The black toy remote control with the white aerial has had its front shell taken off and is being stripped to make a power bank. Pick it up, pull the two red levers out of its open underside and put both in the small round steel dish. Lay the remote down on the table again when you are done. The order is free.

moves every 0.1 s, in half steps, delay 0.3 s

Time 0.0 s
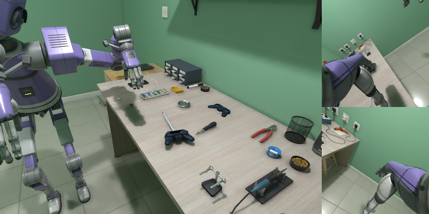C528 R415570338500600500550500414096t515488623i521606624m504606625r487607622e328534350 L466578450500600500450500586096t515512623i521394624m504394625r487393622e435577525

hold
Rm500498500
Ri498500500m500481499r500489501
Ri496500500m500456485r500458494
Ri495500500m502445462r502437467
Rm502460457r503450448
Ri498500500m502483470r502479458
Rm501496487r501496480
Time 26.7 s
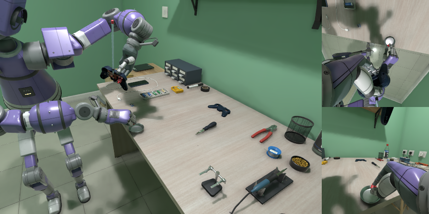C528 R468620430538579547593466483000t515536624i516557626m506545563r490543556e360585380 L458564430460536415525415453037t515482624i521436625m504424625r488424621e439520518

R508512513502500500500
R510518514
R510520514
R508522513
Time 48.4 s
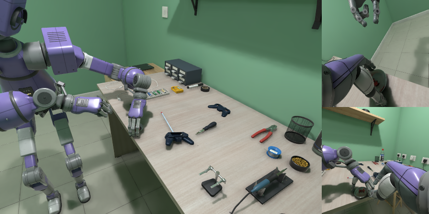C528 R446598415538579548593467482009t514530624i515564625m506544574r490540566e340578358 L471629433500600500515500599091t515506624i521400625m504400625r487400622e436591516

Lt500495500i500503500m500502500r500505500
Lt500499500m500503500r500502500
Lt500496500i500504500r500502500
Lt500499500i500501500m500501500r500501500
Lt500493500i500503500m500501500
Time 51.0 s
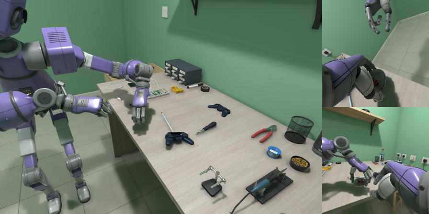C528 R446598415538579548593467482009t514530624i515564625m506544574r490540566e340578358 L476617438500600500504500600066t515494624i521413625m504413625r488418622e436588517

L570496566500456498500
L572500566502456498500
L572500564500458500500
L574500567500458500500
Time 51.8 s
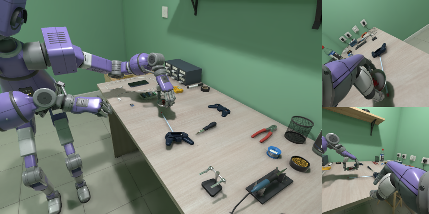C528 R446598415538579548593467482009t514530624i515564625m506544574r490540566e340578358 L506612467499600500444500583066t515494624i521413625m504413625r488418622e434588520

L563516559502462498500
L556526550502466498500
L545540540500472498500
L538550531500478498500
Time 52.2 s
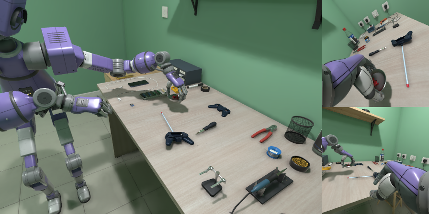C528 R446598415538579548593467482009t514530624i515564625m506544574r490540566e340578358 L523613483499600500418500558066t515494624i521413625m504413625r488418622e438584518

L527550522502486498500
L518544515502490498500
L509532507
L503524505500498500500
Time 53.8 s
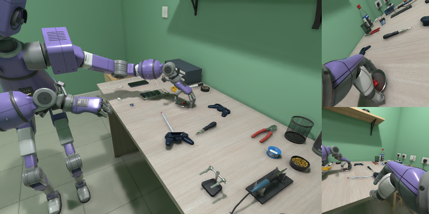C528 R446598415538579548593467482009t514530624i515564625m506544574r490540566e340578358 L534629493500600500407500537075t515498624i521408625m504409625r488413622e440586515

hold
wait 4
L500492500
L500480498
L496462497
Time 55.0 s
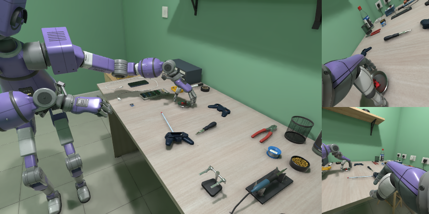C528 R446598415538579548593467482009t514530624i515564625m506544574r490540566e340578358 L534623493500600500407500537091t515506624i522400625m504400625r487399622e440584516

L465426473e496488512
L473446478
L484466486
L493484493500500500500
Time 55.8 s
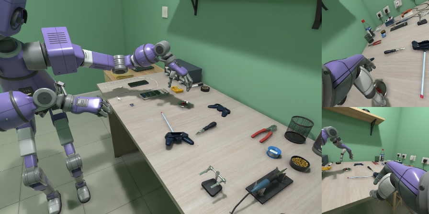C528 R446598415538579548593467482009t514530624i515564625m506544574r490540566e340578358 L525599485500600500407500537091t515506624i522400625m504400625r487399622e439580519

hold
hold
hold
hold
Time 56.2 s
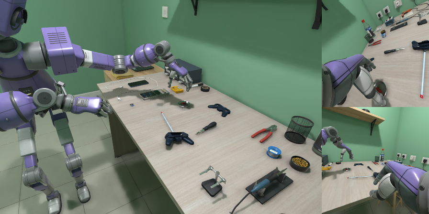C528 R446598415538579548593467482009t514530624i515564625m506544574r490540566e340578358 L525599485500600500407500537091t515506624i522400625m504400625r487399622e439580519

hold
hold
hold
hold
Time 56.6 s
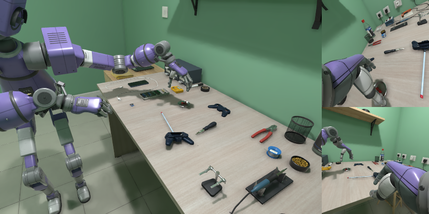C528 R446598415538579548593467482009t514530624i515564625m506544574r490540566e340578358 L525599485500600500407500537091t515506624i522400625m504400625r487399622e439580519

done
